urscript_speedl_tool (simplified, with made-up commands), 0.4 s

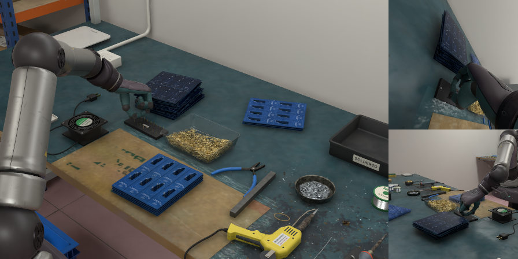R -151 804 1358, 27 94 -22, 77 -7 64, 0, tips 17 40 106, 19 51 108, 7 44 67, -10 40 59, -21 41 53. Base. Camera 821, 0 53 85, 100 1 0

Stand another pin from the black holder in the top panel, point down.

speedl(in_tool([-0.001, 0.000, -0.007, 0.00, 0.00, 0.00]), a=5)
rq_move(255)
set_thumb([0.000, 0.000, 0.000])
set_index([0.000, 0.000, 0.000])
set_middle([0.000, 0.003, -0.007])
set_ring([-0.001, 0.002, -0.003])
set_little([-0.001, 0.003, -0.004])
set_base([0.000, 0.000, 0.000])
